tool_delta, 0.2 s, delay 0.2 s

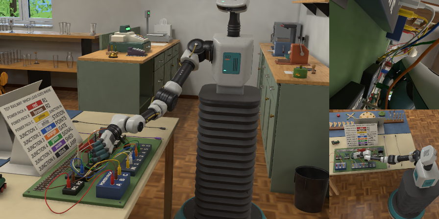R -287 602 1436, -82 44 -37, 41 0 -91, 0, tips 16 36 106, 18 56 109, 7 45 62, -10 43 55, -22 42 51. Base. Camera 1416, 1 26 96, 100 -2 0

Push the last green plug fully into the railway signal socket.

R510498504500500500500t503517490i503483488m500500500r500500500l500500500 B500500500
